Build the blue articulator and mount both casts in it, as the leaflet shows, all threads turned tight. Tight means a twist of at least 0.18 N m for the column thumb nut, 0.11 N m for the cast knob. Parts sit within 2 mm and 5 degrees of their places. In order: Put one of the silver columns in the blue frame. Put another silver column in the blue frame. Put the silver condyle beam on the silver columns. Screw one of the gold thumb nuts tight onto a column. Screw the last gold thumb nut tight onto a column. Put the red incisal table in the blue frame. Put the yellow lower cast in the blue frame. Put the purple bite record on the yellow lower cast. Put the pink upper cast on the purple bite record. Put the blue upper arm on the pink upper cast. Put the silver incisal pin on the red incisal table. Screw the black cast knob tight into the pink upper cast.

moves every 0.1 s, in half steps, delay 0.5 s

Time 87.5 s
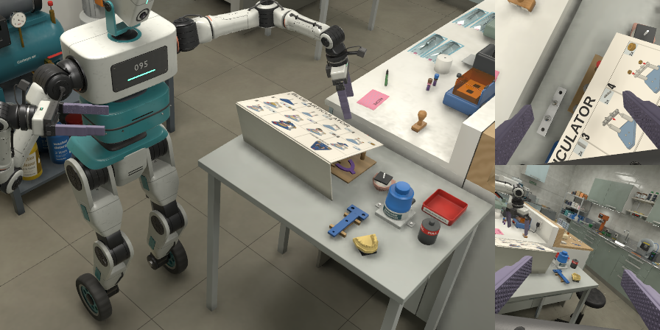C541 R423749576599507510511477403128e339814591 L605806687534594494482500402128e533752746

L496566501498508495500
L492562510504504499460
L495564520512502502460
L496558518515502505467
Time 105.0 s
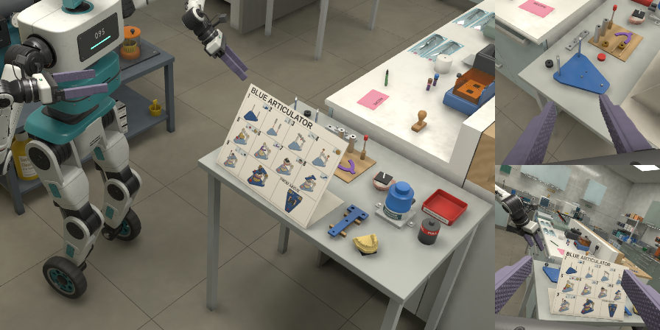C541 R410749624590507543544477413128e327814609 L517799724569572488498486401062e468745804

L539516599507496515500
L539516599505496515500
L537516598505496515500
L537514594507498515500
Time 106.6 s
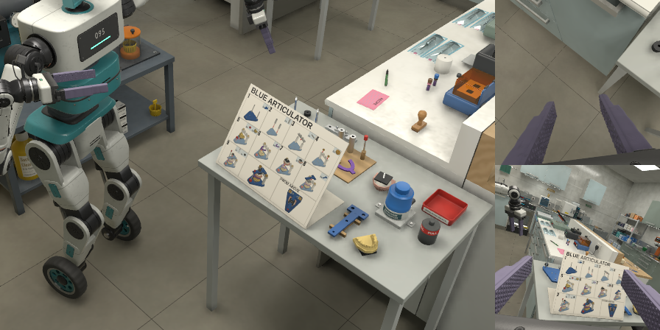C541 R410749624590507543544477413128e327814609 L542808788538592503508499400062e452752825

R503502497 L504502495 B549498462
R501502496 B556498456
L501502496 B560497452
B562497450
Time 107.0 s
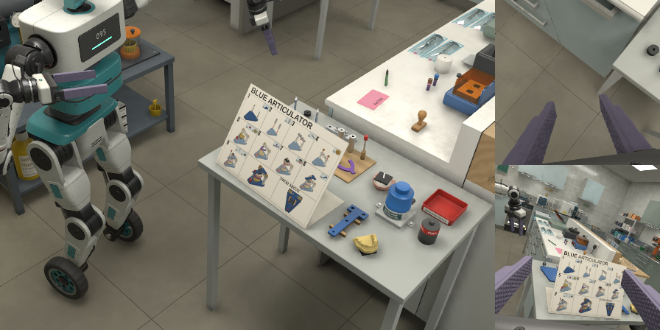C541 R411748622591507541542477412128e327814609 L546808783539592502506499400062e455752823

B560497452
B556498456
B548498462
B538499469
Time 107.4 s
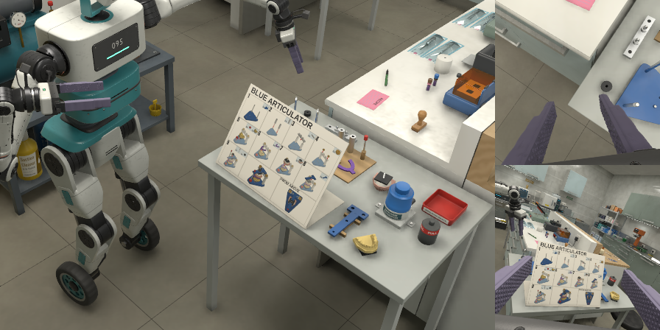C541 R418749605595507530531477408128e333814603 L571808748539592497494499400062e483752801

B526499478
L499496504 B513500489
R499498504 L498496506
hold
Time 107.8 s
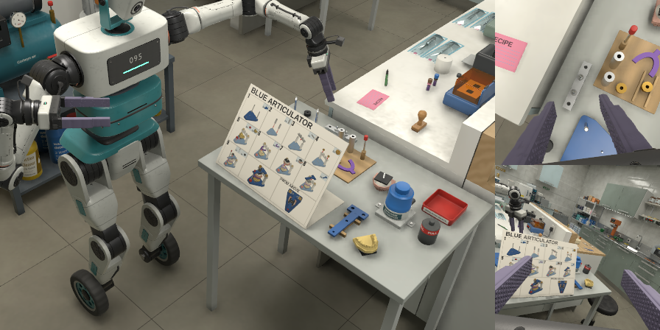C541 R423749584598507516517477404128e339814594 L595809704537592492480500402062e517752769

hold
hold
hold
hold
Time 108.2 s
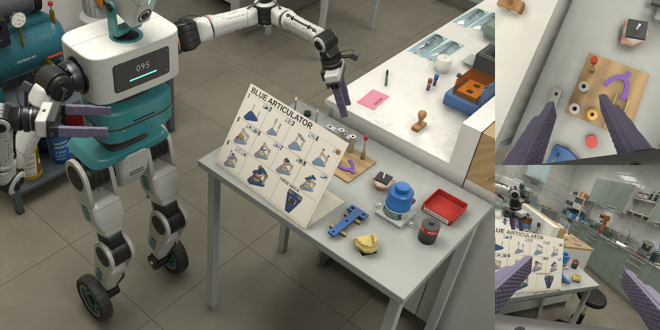C541 R424749576599507511512477403128e341814590 L603809686537592490475500403062e531752751

L500504500500500500474
L502522501
L503544503
L506560506
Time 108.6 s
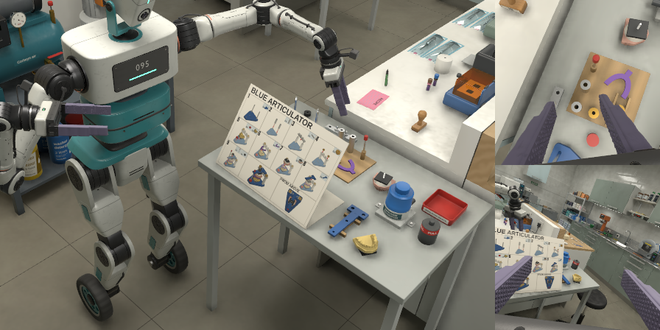C541 R424749576599507511512477403128e341814590 L602808687537592490475500403062e530752752

L507566505501500498500
L505558504
L501542503
L501520503
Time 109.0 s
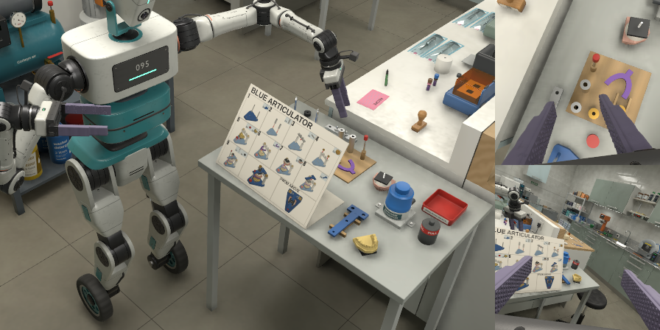C541 R424749576599507511512477403128e341814590 L603812687537592490475500403056e530752752

hold
L500500500
hold
hold
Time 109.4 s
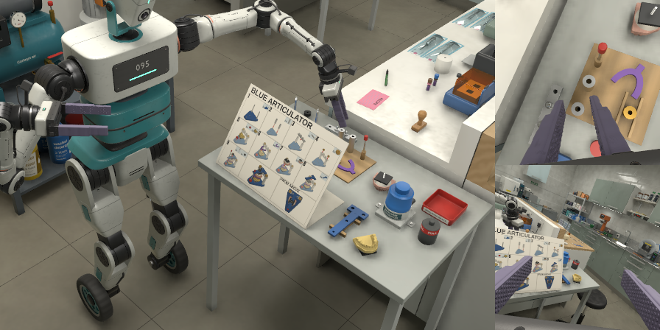C541 R424749576599507511512477403128e341814590 L604825688538592490475500403036e530755752

hold
hold
L497498501
hold
L500500500
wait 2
L502516501
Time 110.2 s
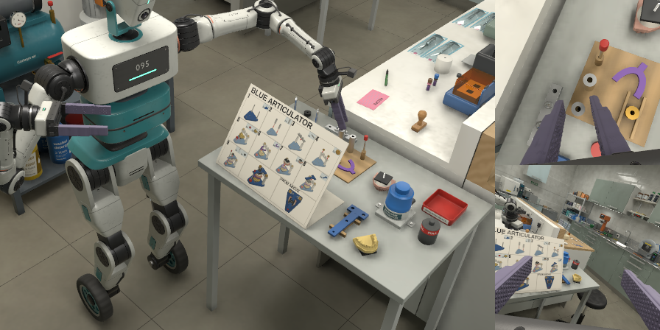C541 R424749576599507511512477403128e341814590 L604826688538592490475500403036e530755752

L504534499
L504542499
L500542500
L497538501
L500530500
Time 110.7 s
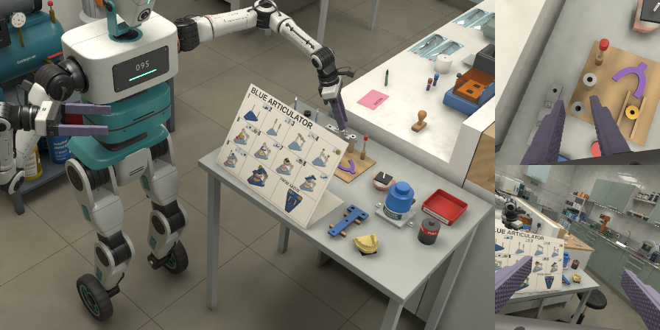C541 R424749576599507511512477403128e341814590 L604826688538592490475500403036e530755752

L500516500
L500504500
hold
hold
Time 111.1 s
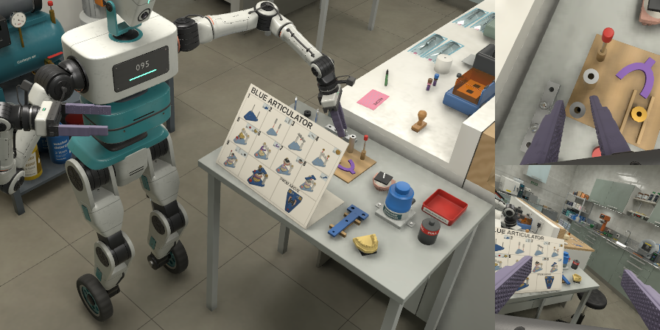C541 R424749576599507511512477403128e341814590 L604835688538592490475500403036e531756751

L500500500500500500464
hold
hold
hold
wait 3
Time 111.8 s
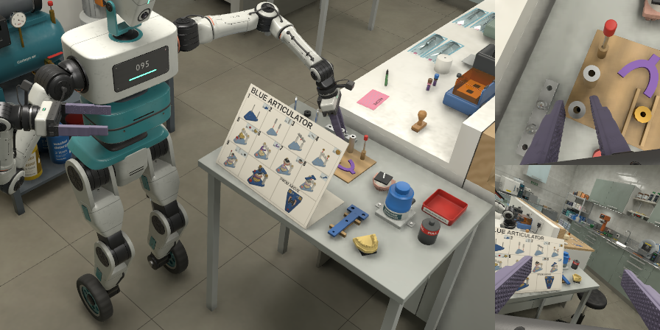C541 R424749576599507511512477403128e341814590 L604838688538592490475500403036e531757750

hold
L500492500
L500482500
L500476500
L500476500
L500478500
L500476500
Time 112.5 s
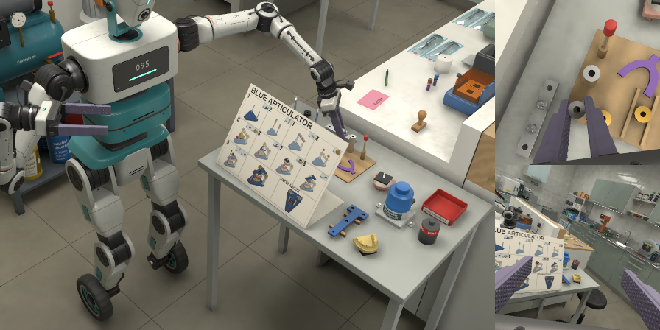C541 R424749576599507511512477403128e341814590 L604838688538592490475500403020e531757750

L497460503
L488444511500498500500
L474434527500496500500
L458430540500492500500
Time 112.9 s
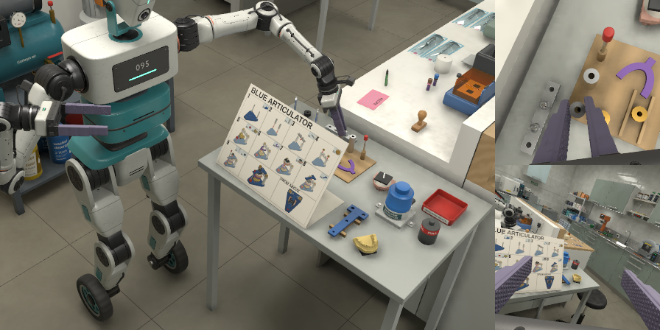C541 R424749576599507511512477403128e341814590 L604834688538592490475500403021e531756751

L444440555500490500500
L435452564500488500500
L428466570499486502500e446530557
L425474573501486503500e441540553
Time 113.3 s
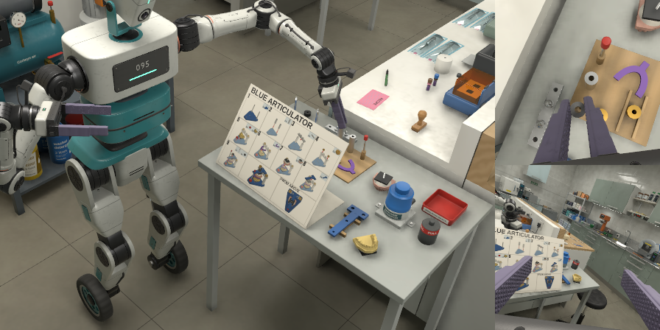C541 R424749576599507511512477403128e341814590 L603825689538592490475500403020e529756754

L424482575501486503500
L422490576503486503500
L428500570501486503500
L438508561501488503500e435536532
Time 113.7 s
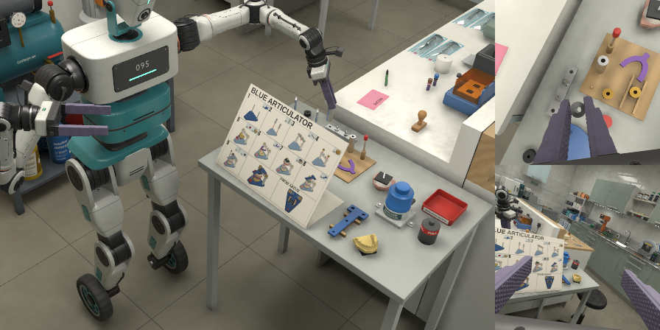C541 R424749576599507511512477403128e341814590 L592812701539592493482500402020e520758766

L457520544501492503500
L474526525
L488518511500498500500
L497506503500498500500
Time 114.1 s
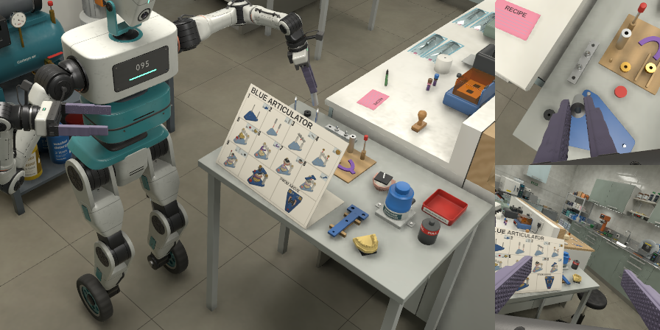C541 R424749576599507511512477403128e341814590 L575808717540592497492500400020e506767777

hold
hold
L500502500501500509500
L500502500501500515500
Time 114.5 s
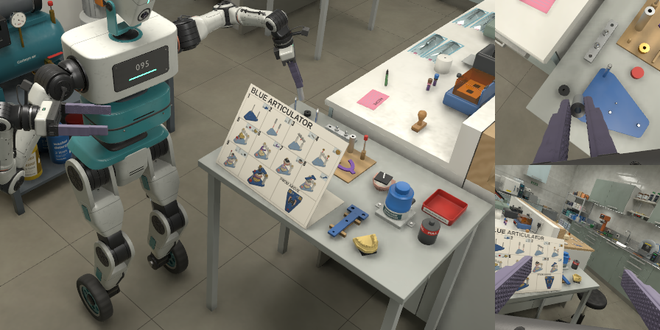C541 R424749576599507511512477403128e341814590 L565811727539592499499500400020e495773783

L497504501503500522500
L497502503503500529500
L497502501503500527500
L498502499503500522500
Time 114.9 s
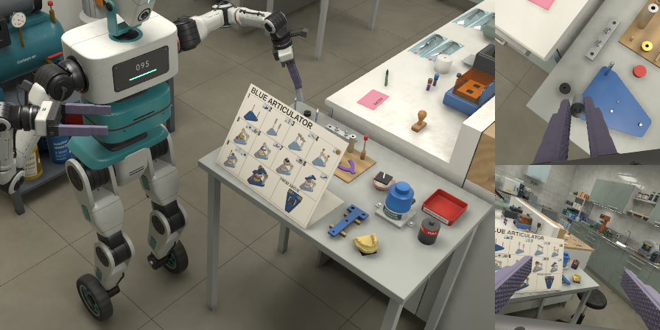C541 R424749576599507511512477403128e341814590 L565812727539592500499500400020e494773783

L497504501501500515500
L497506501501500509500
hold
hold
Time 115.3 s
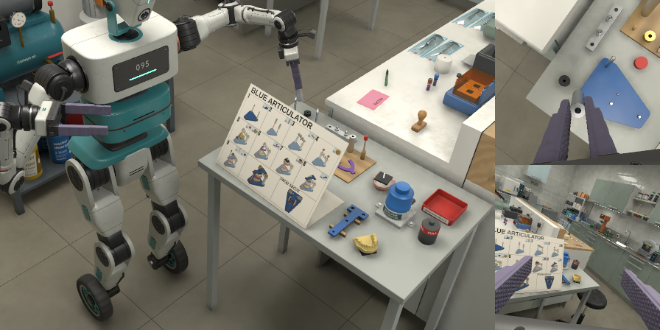C541 R424749576599507511512477403128e341814590 L565812727524597501499501400020e501769780

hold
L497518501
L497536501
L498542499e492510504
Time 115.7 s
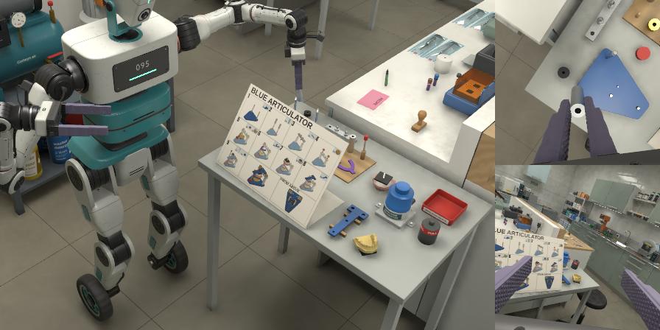C541 R424749576599507511512477403128e341814590 L565813727513599502499502400020e506767778

L498542499
L497544501
L497546501
L498542499
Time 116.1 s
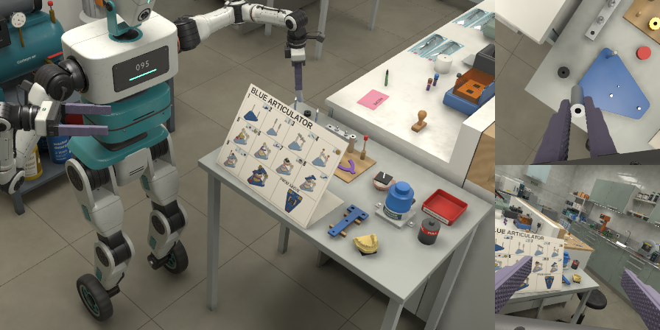C541 R424749576599507511512477403128e341814590 L565814727513599502499503400020e505767778

L497536501
L497526503
L499518504
L499512504
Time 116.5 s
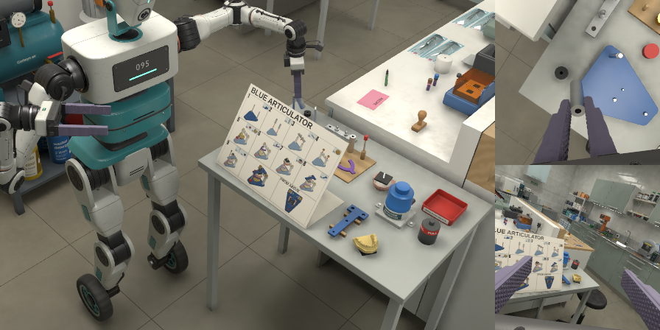C541 R424749576599507511512477403128e341814590 L565823727513599503499503400020e504768779

hold
hold
L496494505
L496474505
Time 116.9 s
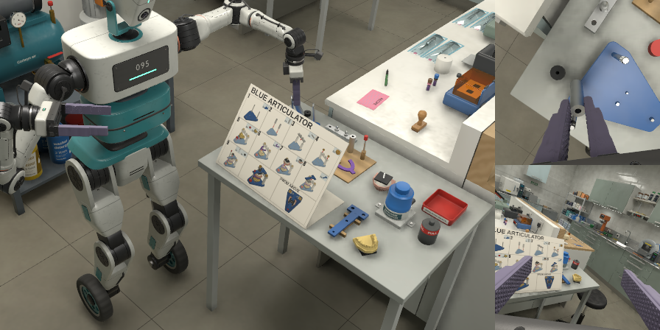C541 R424749576599507511512477403128e341814590 L565830727513599502499502400020e503767779

L499458504e503508497
L497454501e506506496
L500454500
L499454502
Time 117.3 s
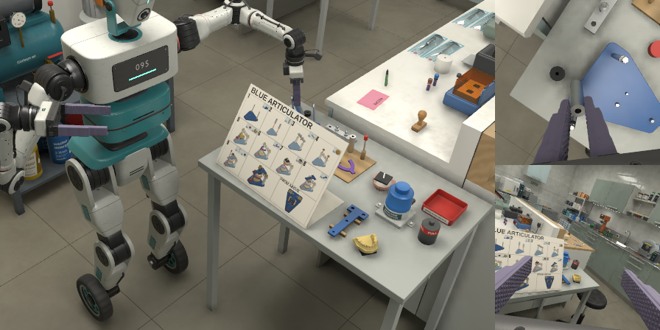C541 R424749576599507511512477403128e341814590 L565831727513599502499502400020e504767779

L497454501
L498456499
L501458498
L501464498
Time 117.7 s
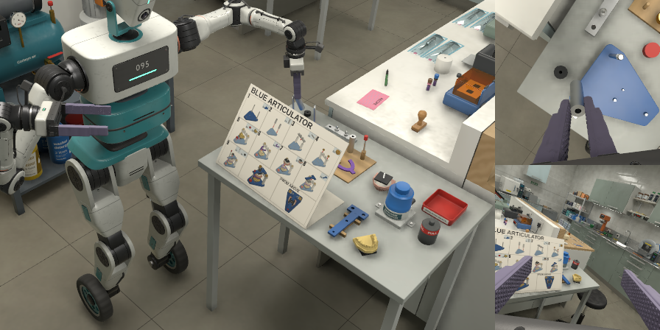C541 R424749576599507511512477403128e341814590 L565822727513599502499502400020e504768779

L502478501
L502492501
hold
hold
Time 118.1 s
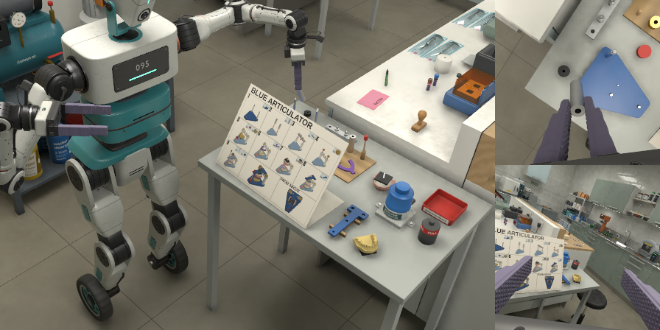C541 R424749576599507511512477403128e341814590 L565812727513599502499503400020e505767778

L498500499499500508500
L498500499498500516500
L500502500498498525500
L498502499499498532500
L497502501499500533500
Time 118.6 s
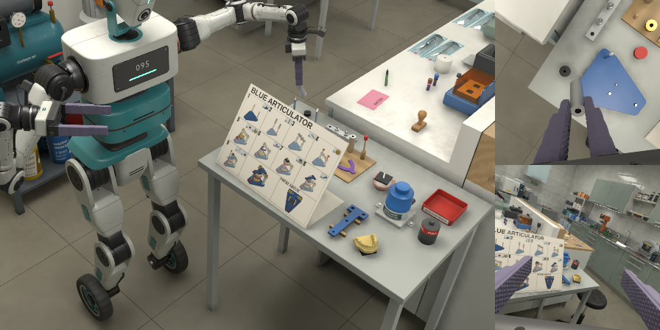C541 R424749576599507511512477403128e341814590 L565808727513599502499503400020e507766777

L497500501499500533500
L498498499498500529500
L498500499498500523500
L498504499499500515500
